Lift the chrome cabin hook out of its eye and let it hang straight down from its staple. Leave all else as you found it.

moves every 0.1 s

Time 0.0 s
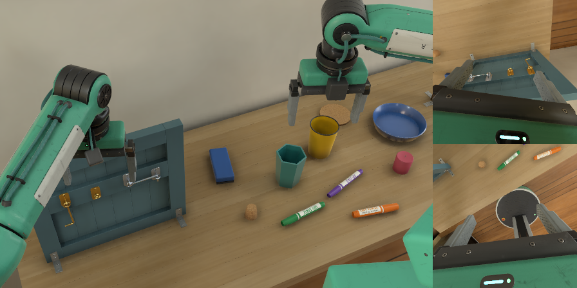C545 R553668438500600501600500508110e645626424 L448692418500600499400500492110e421663334

R501499499 L501499499500500500483
L503500499502501504500
L505503499505502511472e499506501
L507505499507503517500e498510502
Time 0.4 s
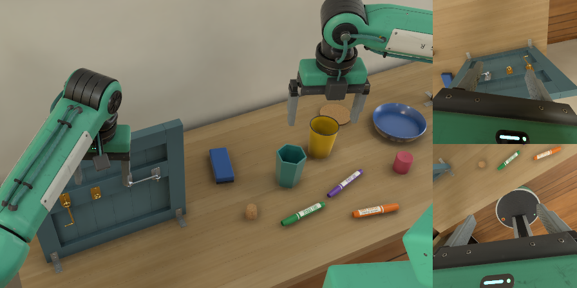C545 R553668438500600500600500508110e645626424 L449693418490599504401490493076e421663334

L507507499507503518484e499508504
L506508501507504518500
L506510502507505518483
L507511503506506518500
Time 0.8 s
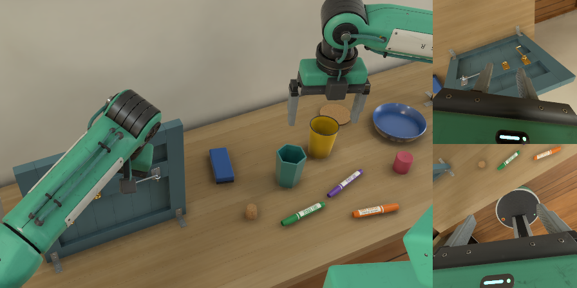C545 R553668438500600500600500508110e645627424 L451697419465593515406465497043e421666335

L507511504506507517483
L507512505505507517500
L507513505505508517500
L507513506506509516500
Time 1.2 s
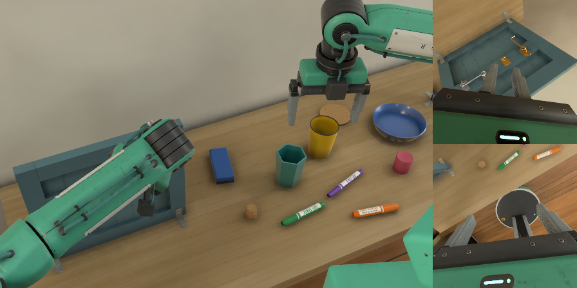C545 R553668438500600500600500508110e645626424 L454702422446580526418443504026e421664338

L507513506506509516500
L507513506505509516500e501505514
L508513507505510516500e501508515
L508514507505511515500
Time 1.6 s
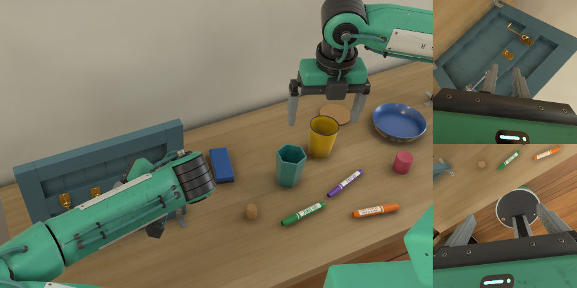C545 R553668438500600500600500508110e645626424 L456708425434564540434426509026e422666343

L508513507505511515500
L509512507505511515500e500508512
L509512507506512514500e500515508
L509512506506513514500e500518505
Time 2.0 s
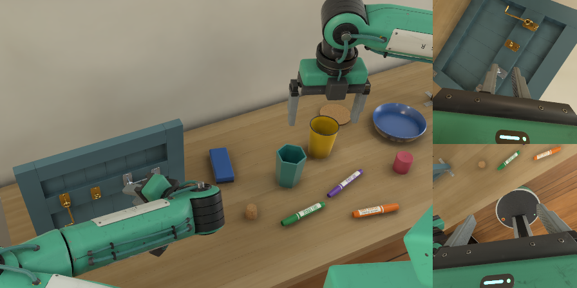C545 R553669438500600500600500508110e645627424 L459714428431546556452413512026e422669347

L509510506506513514500e499517503
L510509506506513513500e499518501
L510509506506513513500e499518499
L510508505506513513500e498516496
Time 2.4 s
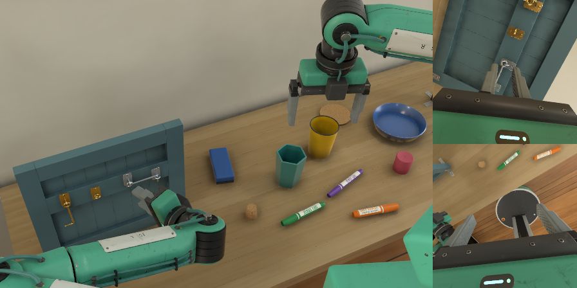C545 R553668438500600500600500508110e645626424 L463718431435527571472405512026e422676348

Re498502501 L511506504507514513500e499514492
L511505503507514512500e499513488
L512504502507515511500e499511486
L512503502507515511500e499510484
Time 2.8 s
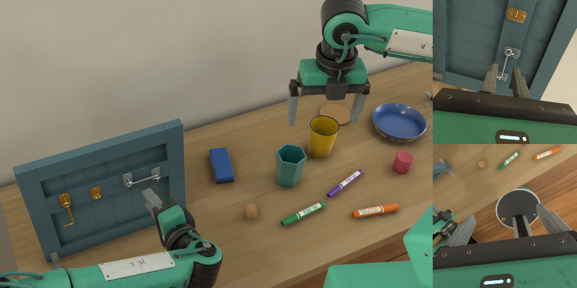C545 R553668438500600500600500508110e645627424 L467721433448510585490401506026e421682343

L512502501508515511500
L509501500506511508500
hold
L502499499
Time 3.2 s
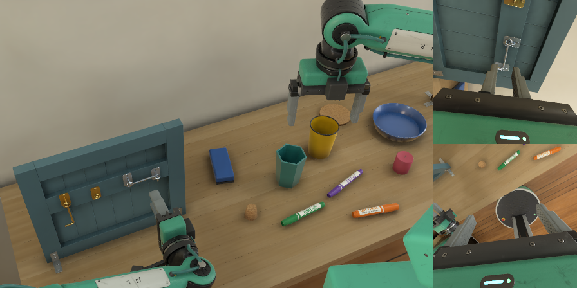C545 R553668438500600500600500508110e645627424 L470722433459500591500400500026e420684339

hold
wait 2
L501498499
L501497499
hold
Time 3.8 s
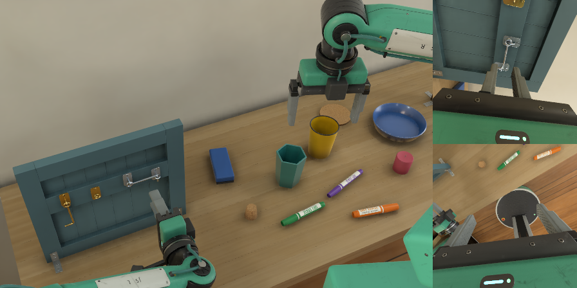C545 R553668438500600500600500508110e645627424 L470721433459500591500400500026e420684339

hold
L501499500
L497498509
L492498519
L490498522501501500500
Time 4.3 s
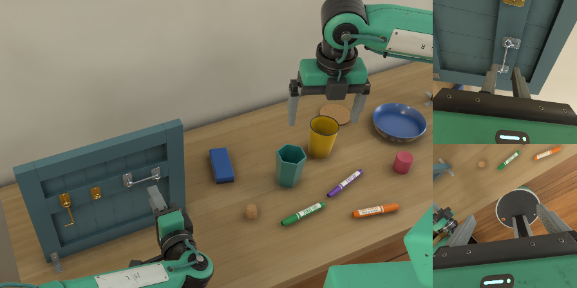C545 R553668438500600500600500508110e645627424 L469721436459500591500400500026e420684340

L491498520
L493498516
L495498514500500500497
L496498510
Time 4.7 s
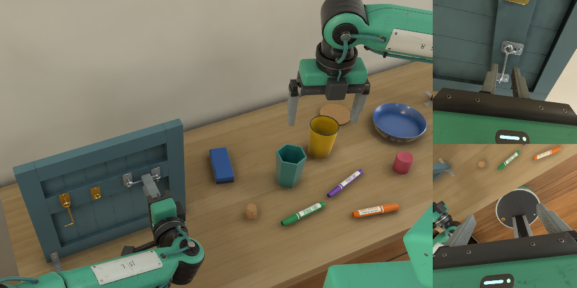C545 R553668438500600500600500508110e645627424 L465721444459500591500400499023e421683342

L498498507500500500497
L499499503
hold
hold
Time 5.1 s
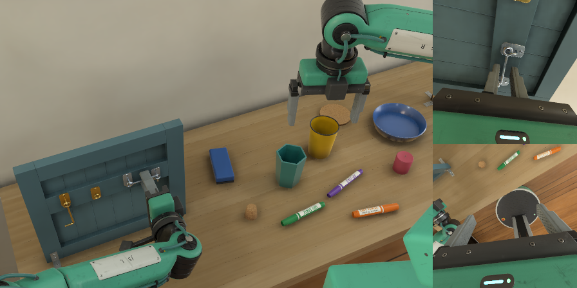C545 R553668438500600500600500508110e645627424 L464721447459500591500400500020e421683343

L501499498500500500497
hold
L501499499500500501497
hold
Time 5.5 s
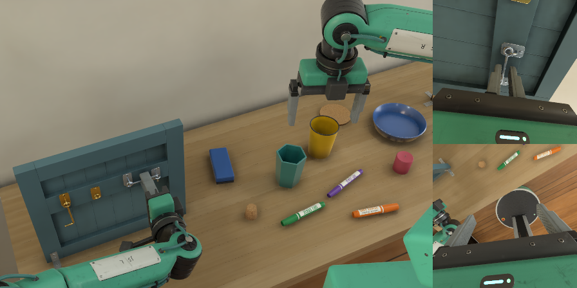C545 R553668438500600500600500508110e645627424 L464721447460500591499400500013e421683342

L501498499500500500497
hold
L501498499500500500497
hold
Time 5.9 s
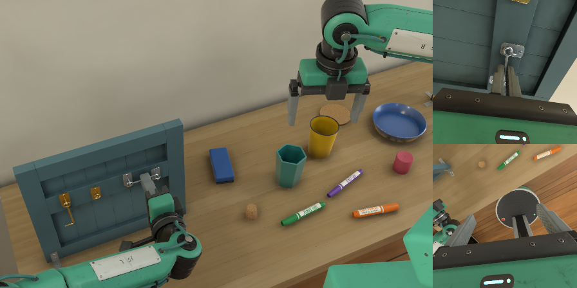C545 R553668438500600500600500508110e645627424 L464721447460500591500400500005e421683342

L502499499500500500497
hold
L501499499
hold
hold
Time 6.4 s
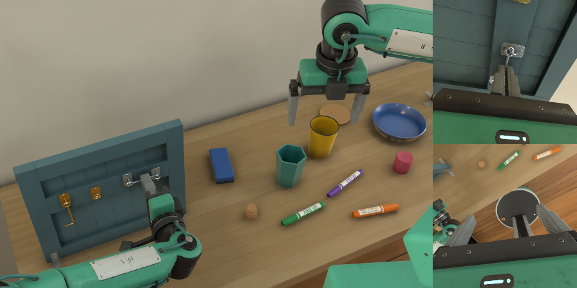C545 R553668438500600500600500508110e645627424 L464721447460500591500400500003e421683342

L501498499500500500506
hold
hold
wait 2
L501497499503500493500
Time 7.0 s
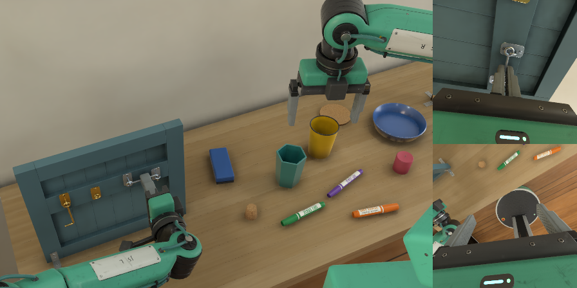C545 R553668438500600500600500508110e645627424 L464721447460500591500400500003e421683342

L501494499507500486500
L501492499508500482500
L500492498508500482500
L500493498509502483500
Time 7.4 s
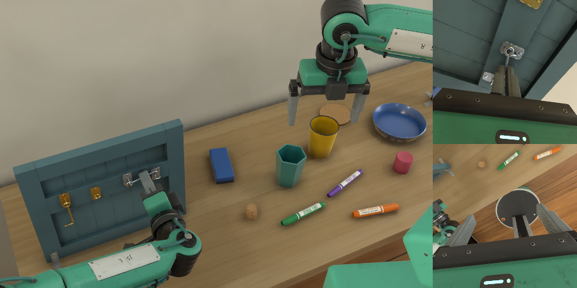C545 R553668438500600500600500508110e645627424 L463719446459500591477403490003e421683341

L500494497509504485500
L501496496508509492500
L503497494506514500500
L504500494502514508500
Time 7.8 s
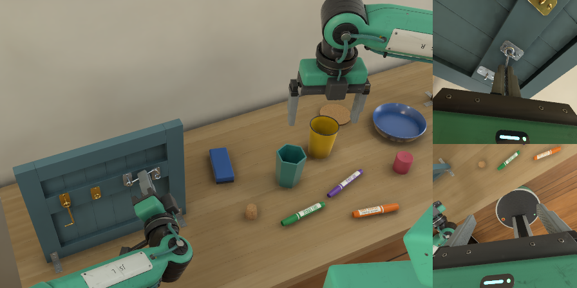C545 R553668438500600500600500508110e645627424 L464717445470495595463409483003e420683333

L504503495498511514500
L504505498495506517500
L504505499493502518500
L502505500492500518500
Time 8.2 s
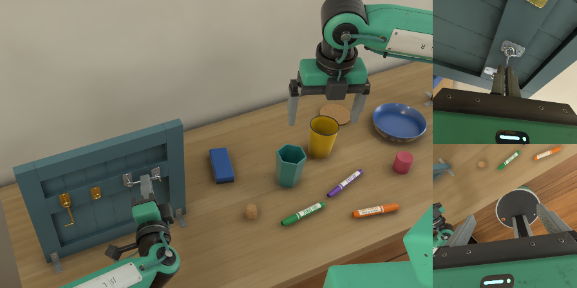C545 R553668438500600500600500508110e645627424 L465719444481495598483402492003e420682327

L501505499492500518500
L501505499492500518500
L501504499492500518500
L501505499492499518500
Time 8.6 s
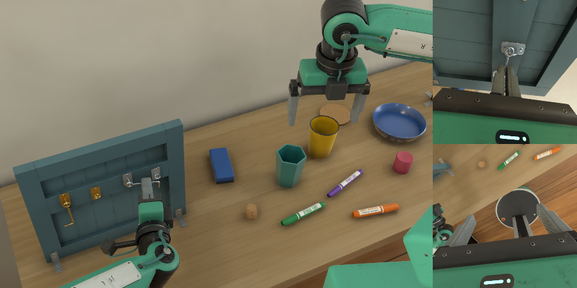C545 R553668438500600500600500508110e645627424 L465722444482501598505400502003e420682326

L500505499493498518500
L499505500493496518500
L499505501494495518500
L498504500495494518500
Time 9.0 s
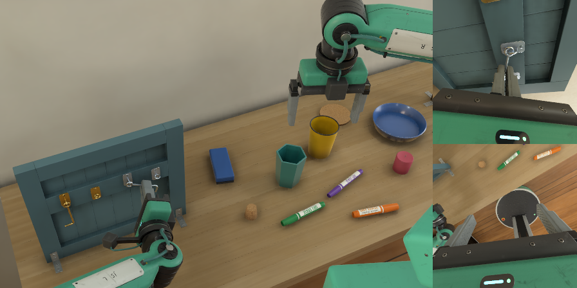C545 R553668438500600500600500508110e645627424 L464724445477506597531406514003e420683329

L498504500495494518500
L497504500495494519500e500501519
L497504500496495519500e501500520
L496502500496495519500
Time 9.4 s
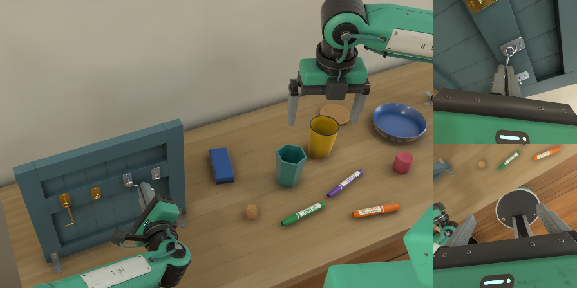C545 R553668438500600501600500508110e645626424 L462727445467505594555420524003e420683336

L496503499496495518500
L496503499495496518500
L496503498495498519500
L496502498494499519500
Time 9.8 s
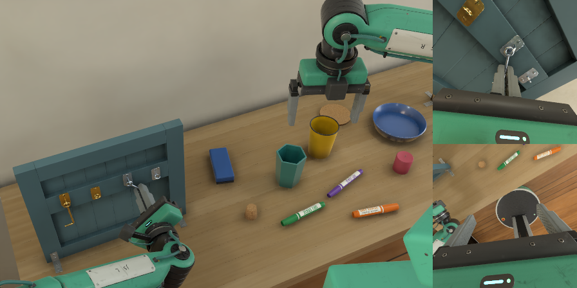C545 R553668438500600500600500508110e645627424 L460728445461502592573440532003e421684340

L496502498494499518500
L496501498493499518500
L496501497493500518500
L496501496493500518500
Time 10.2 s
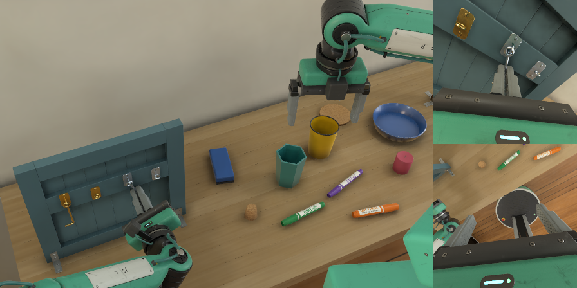C545 R553668438500600500600500508110e645627424 L458730444460500592585464538003e420684340

L495501496492500518500
L495500497492500518500
L496499497493500517500
L498499498495500511500
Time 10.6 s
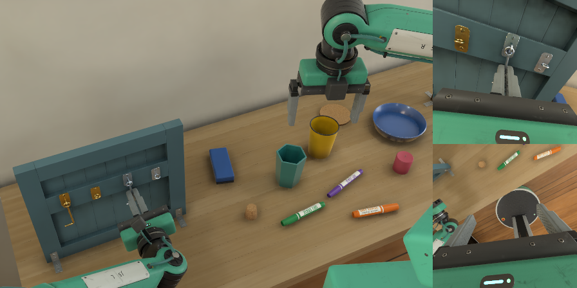C545 R553668438500600500600500508110e645627424 L456730443460500592591491540003e420684337

hold
hold
hold
L501498499501500500529
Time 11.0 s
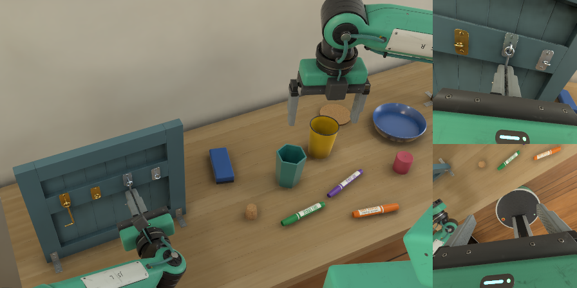C545 R553668438500600500600500508110e645627424 L456730443460501591591495540005e420684337

hold
hold
hold
L503499495
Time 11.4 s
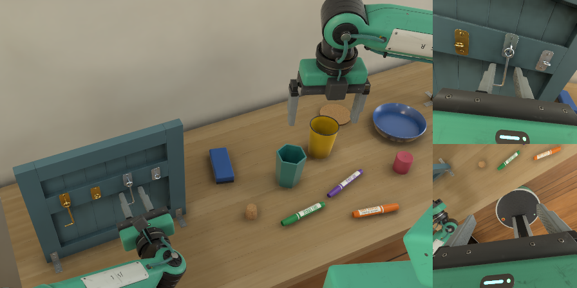C545 R553668438500600500600500508110e645627424 L456730443460500591591495540032e420684337

L506499488
L511499476
L517499462
L520499456
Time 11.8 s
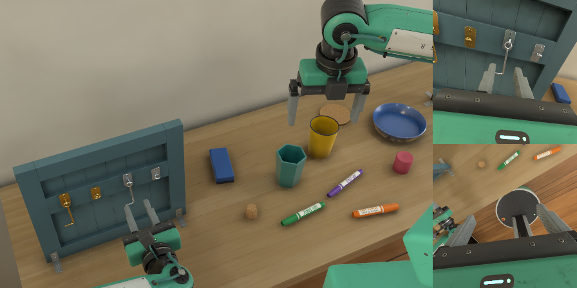C545 R553668438500600500600500508110e645627424 L461730431460500591591495540032e420684332

L520499457
L515499469
L507499484
L502499496
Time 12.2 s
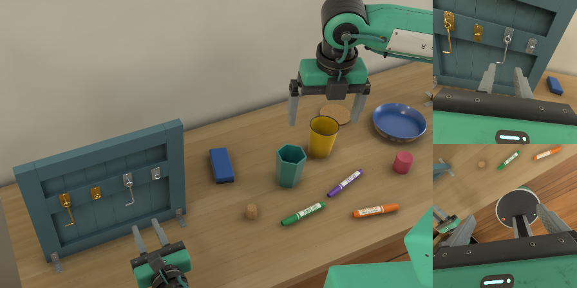C545 R553668438500600500600500508110e645627424 L465730421460500591591495540032e420684327

hold
hold
hold
hold
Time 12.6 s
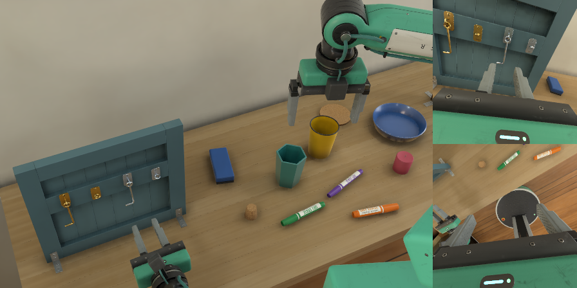C545 R553668438500600500600500508110e645627424 L465730421460500591591495540032e420684328

hold
hold
hold
hold
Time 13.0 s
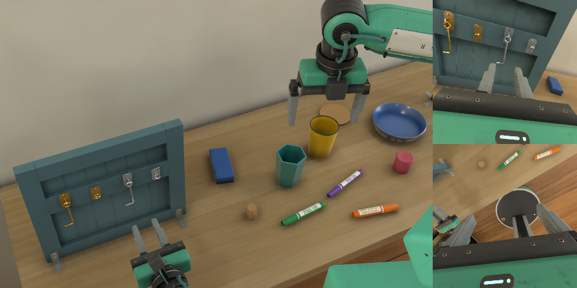C545 R553668438500600500600500508110e645627424 L465730421460500591591495540032e420684328

done
